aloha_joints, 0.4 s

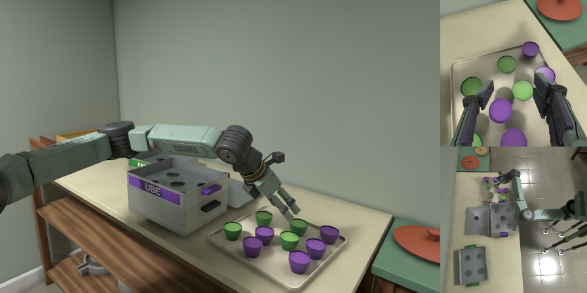R joints -22 95 84 95 120 77 -64, 859 -265 124, 63 -12 -76, -20 -98 -1, 64. Torso joints 618. Base. Camera 265 -701 485, 63 73 -27, 76 -64 2
[-0.379, 1.666, 1.468, 1.662, 2.096, 1.348, -1.125, 0.53, 0.618, 0.000, 0.000, 0.000]

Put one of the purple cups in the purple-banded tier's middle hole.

[-0.206, 1.609, 1.506, 1.449, 2.121, 1.201, -0.986, 0.53, 0.618, 0.000, 0.000, 0.000]
